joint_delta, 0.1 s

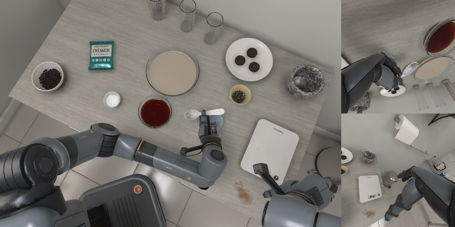R joints 92 45 -67 84 -113 80 -121, 619 3 406, 0 0 -100, 100 0 0, 96, tips 17 -13 122, 29 106 123, 6 107 125, -18 107 121. L joints 19 19 -39 86 -19 -102 -67, 537 285 123, 29 95 -12, -9 15 98, 0, tips 17 -40 123, 24 -56 124, 6 -54 122, -14 -43 57. Torso joints 716. Camera 364 108 1053, 6 23 -97, 95 -32 -1

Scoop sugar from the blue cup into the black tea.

R500500500501499500501500 L392562512645479533506500t500489496i500506498m500505497r500500500
